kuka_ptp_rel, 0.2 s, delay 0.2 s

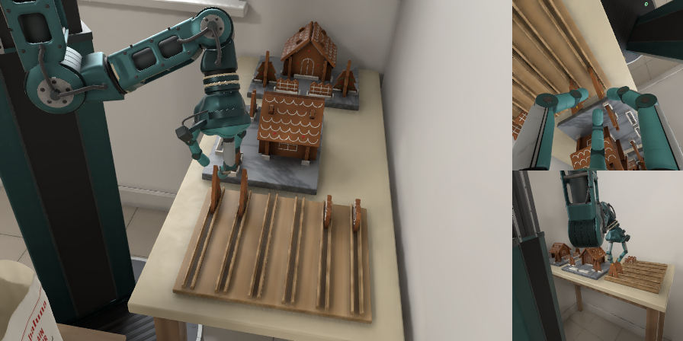R joints -71 -4 116 -35 -106 -109, 209 238 119, -11 0 -99, -97 22 11, 34, tips 0 -25 152, 22 13 152, -22 13 153. Torso joints 756. Base. Camera 823 -107 658, -64 45 -62, 54 84 5

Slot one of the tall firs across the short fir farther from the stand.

PTP_REL {A1 -0.11, A2 -0.08, A3 -1.40, A4 0.17, A5 1.16, A6 0.94}
GRIP(18.2)
SET_thumb({thumb_x 0.0, thumb_y 3.8, thumb_z 0.0})
SET_index({index_x -2.9, index_y -1.1, index_z 0.0})
SET_middle({middle_x 4.4, middle_y -2.5, middle_z 0.1})
